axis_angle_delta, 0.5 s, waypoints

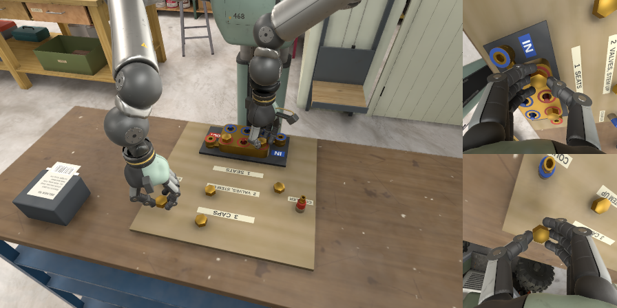R 684 -130 76, -2 4 -100, -52 85 5, 23, tips 0 -19 144, 23 13 145, 0 21 147, -23 15 145. L 421 75 77, -4 1 -100, 92 -38 -4, 23, tips 0 19 145, 23 -14 145, 0 -21 147, -23 -14 145. Base. Camera 1013 140 618, -68 -18 -71, -24 97 -2

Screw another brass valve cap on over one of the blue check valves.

right position: -7.5 -1.5 5.3; rotation: 0.00 0.00 1.00 53.1; gripper: 0.8; thumb: 0.0 0.5 -0.2; index: 0.0 -0.1 0.0; middle: 0.0 -0.8 -0.2; ring: 0.0 0.0 0.0
left position: -0.2 -0.2 0.0; rotation: 0.01 -0.01 -1.00 66.3; gripper: 0.8; thumb: 0.0 -0.6 -0.2; index: 0.0 0.0 0.0; middle: 0.0 1.0 -0.3; ring: 0.0 0.0 0.0
base: 0.0 0.0 0.0
